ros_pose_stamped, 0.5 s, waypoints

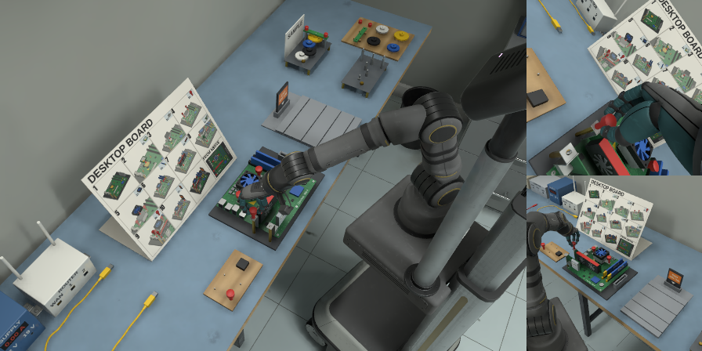R 342 370 122, -3 0 -100, 84 54 -3, 14, tips 12 27 104, 21 54 105, 5 54 105. Base. Camera -177 807 1157, 45 -41 -79, -67 -74 0
pose: {position: {x: 0.3419, y: 0.3698, z: 0.1224}, orientation: {x: -0.478, y: -0.878, z: 0.009, w: 0.011}}
gripper: {position: 0.0139}
thumb: {thumb_x: 0.0115, thumb_y: 0.0274, thumb_z: 0.1040}
index: {index_x: 0.0209, index_y: 0.0535, index_z: 0.1051}
middle: {middle_x: 0.0051, middle_y: 0.0543, middle_z: 0.1051}
base: {forward: 0.0000, left: 0.0000, turn_left: 0.000}

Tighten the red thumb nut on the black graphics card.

pose: {position: {x: 0.3447, y: 0.3699, z: 0.1244}, orientation: {x: -0.898, y: -0.441, z: -0.002, w: 0.000}}
gripper: {position: 0.0002}
thumb: {thumb_x: 0.0132, thumb_y: 0.0365, thumb_z: 0.1014}
index: {index_x: 0.0188, index_y: 0.0483, index_z: 0.1035}
middle: {middle_x: 0.0051, middle_y: 0.0491, middle_z: 0.1031}
base: {forward: -0.0001, left: 0.0000, turn_left: 0.000}
